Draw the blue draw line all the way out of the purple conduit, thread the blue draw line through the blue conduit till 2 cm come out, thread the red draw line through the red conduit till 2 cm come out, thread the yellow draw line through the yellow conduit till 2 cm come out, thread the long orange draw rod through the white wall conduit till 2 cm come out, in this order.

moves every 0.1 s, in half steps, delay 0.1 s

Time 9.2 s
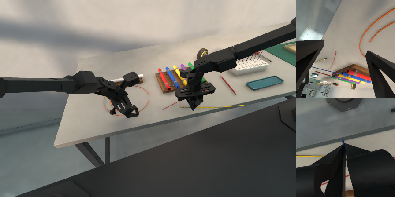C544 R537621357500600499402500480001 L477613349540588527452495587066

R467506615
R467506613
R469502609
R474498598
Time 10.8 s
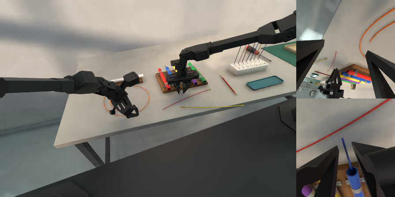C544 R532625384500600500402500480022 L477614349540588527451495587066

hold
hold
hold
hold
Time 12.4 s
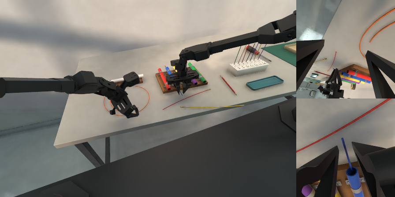C544 R531625384500600500402500480022 L476614349540588527451495587066

hold
hold
R489456507502500506500
R485428507505502510500
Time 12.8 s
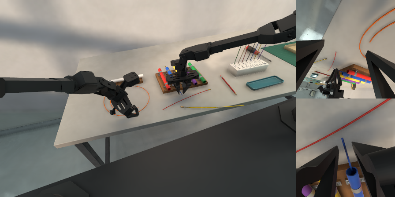C544 R531625384500600500402500480022 L476614349540588527451495587066

R478408502505512510500
R471398492505524512504
R462420481503540508500
R455450470500554506500
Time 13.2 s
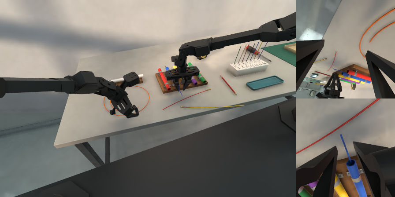C544 R530618383500600500400500493026 L476614349540588527451495587066

R449466464500564504500
R449482462500570502500
R449486460500572502500
R449486460500572504500
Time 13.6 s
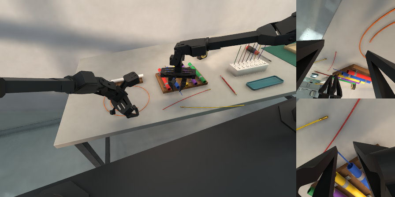C544 R523616377500600499406500533026 L476614349540588527451495587066

R449490462500572504500
R449498462500570504500
R449508464500570504500
R451514464502564504500
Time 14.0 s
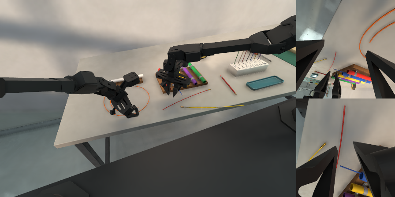C544 R516618371500600499428501569026 L476614349540588527451495587066

R457512469502552504500
R468504477502536504500
R479494488500520504500
hold
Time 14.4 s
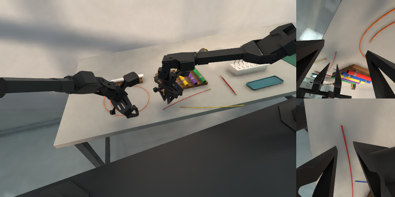C544 R512622366501600500448501585026 L476614349540588527451495587066

hold
hold
R492498505500502504490
R496514504
R496530502
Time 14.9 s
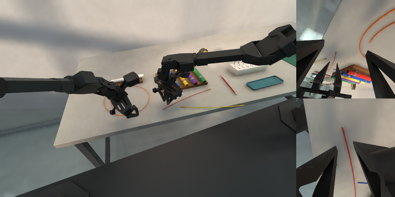C544 R512623366501600499449501586016 L476614349540588527451495587066

R498540502
R498538502500502502500
R498528502
R496518502
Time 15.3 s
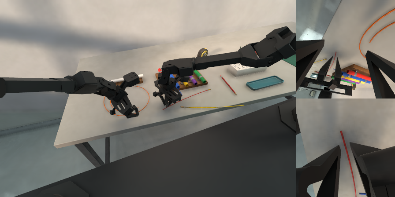C544 R512629366500600500449500586016 L476614349540588527451495587066

R496510502
hold
hold
R498496502500502502500
R498488502500502502484
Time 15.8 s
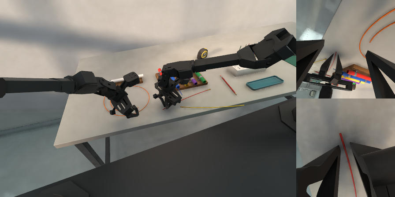C544 R511631366500600500449500586017 L476614349540588527451495587066

hold
hold
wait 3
R496464496502502506500
R499440486503500508500
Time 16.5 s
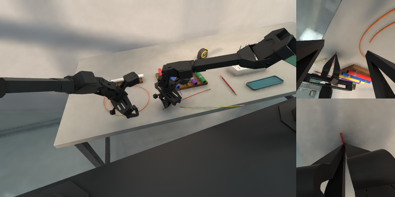C544 R512631366500600499449500586002 L476614349540588527451495587066

R506420469504498506500
R510400453508494501500
R510378445512490497500
R512366445515484491500
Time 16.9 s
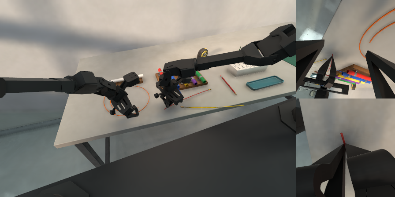C544 R514627363501600501449500586002 L476614349540588527451495587066

R516372447515474489500
R516384447515466491500
R517412442512456497500
R517436436508448505500
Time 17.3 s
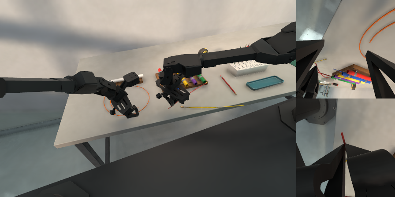C544 R518614354512599508439501579002 L476614349540588527451495587066

R522456430505442508500
R522468428503440508500
R524474428503438508500
R524478426503438508500
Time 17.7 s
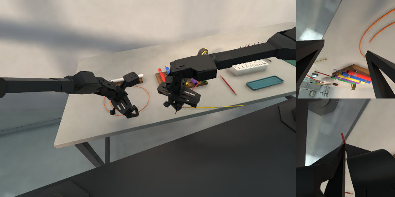C544 R522611342510598514415501553002 L476614349540588527451495587066

R526478424503438510500
R526478424503438508500
R526478424501438508500
R524478424501440508500
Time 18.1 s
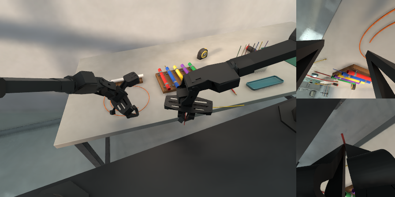C544 R527612330504598518402500519002 L476614349540588527451495587066

R522484430497444508500
R519488440493452509500
R513492459489464507500
R506490475489478507500
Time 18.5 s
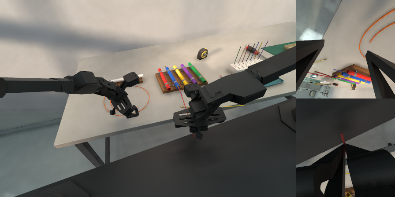C544 R532615318498599516401500488002 L476614349540588527451495587066

R499486488491488507500
hold
hold
hold
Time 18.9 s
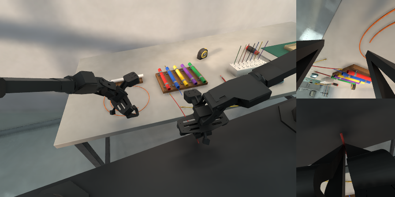C544 R533617316498599512402500480002 L476614349540588527451495587066

hold
hold
hold
hold
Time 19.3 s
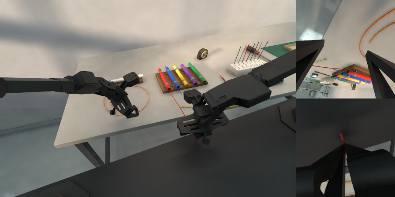C544 R533617316498599511402500480002 L476614349540588527451495587066

hold
R493472507
R491472515
R488468527499500508500
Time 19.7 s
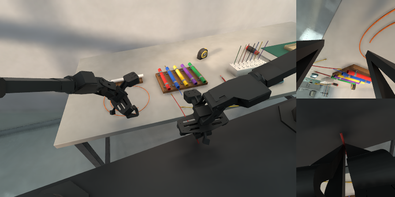C544 R533617316498599511402500480002 L476614349540588527451495587066

R483466538
R479466542
R478470544
R476476544499502508500
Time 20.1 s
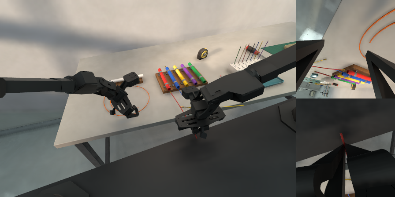C544 R532617323498599511402500480002 L476614349540588527451495587066

R476484548498500506500
R473490562
R470496581496500504500
R466498601494502502500
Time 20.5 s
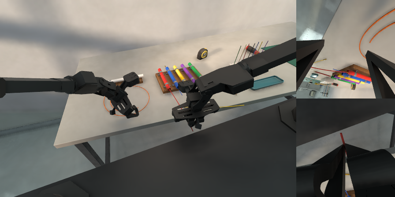C544 R530617331498599510402500479002 L476614349540588527451495587066

R463500615492504503500
R466502621492504503500
R468504623
R468502621494502504500
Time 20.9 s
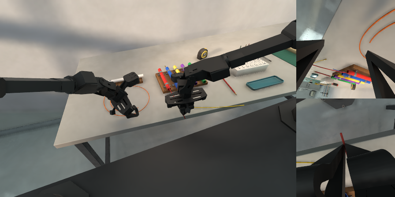C544 R526620350499600506402500480002 L476614349540588527451495587066

R466502621494500504500
R464502623492500503500
R464502623492502503500
R467500613
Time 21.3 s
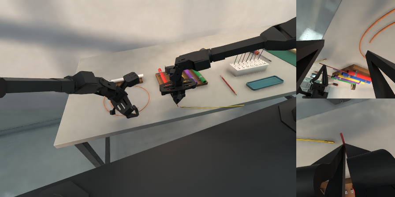C544 R521623369499600502402500479002 L476614349540588527451495587066

R470496599496502504500
R476490572
R480486546
R484484525
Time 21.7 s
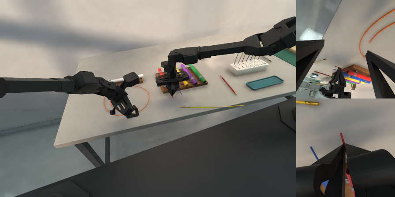C544 R519624382499600500402499480002 L476614349540588527451495587066

hold
hold
hold
hold
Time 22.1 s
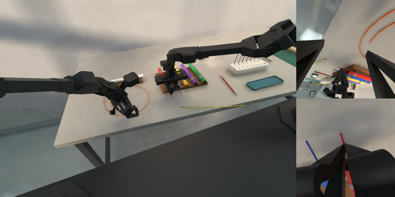C544 R518624384499600500402499480002 L476614349539588527451495587066

hold
hold
hold
hold
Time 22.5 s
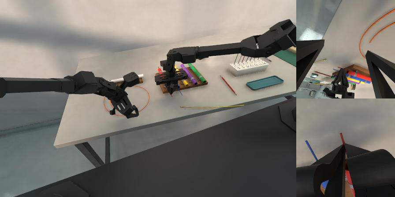C544 R518624384499600500402499480002 L476614349539588527451495587066

hold
hold
hold
hold
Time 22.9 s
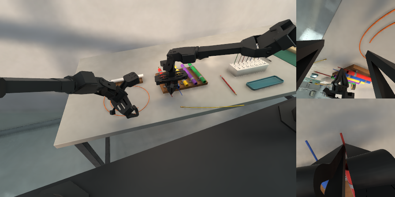C544 R518624384499600500402499480002 L476614349539588527451495587066

hold
hold
hold
R492482503500500504521
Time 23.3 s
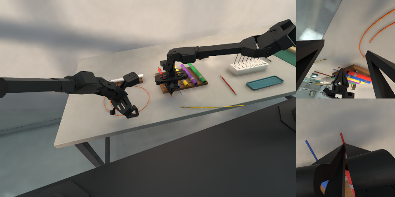C544 R518624384500600500402500480002 L476614349539588527451495587066

hold
hold
hold
hold
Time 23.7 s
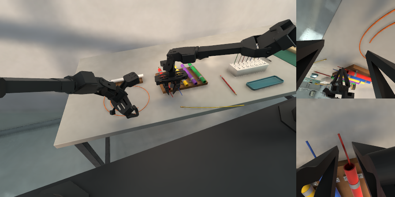C544 R518624383500600499402499480023 L476614349539588527451495587066

hold
hold
hold
hold
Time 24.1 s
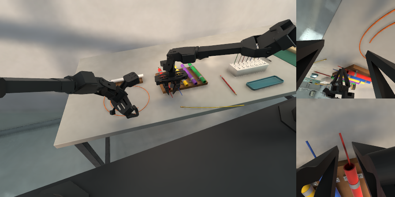C544 R518624383500600499402499480023 L476614349539588527451495587066

hold
hold
hold
hold
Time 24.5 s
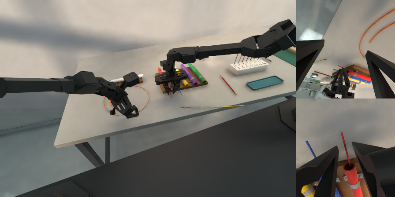C544 R518624383500600499402499480023 L476614349539588527451495587066

hold
hold
hold
hold
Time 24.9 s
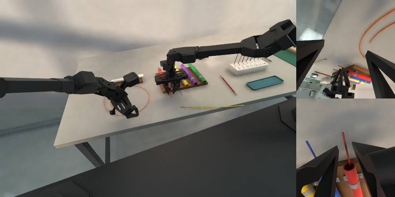C544 R518624383500600499402499480023 L476614349539588527451495587066

hold
hold
hold
R490452505503500508500
R492424505505498512500
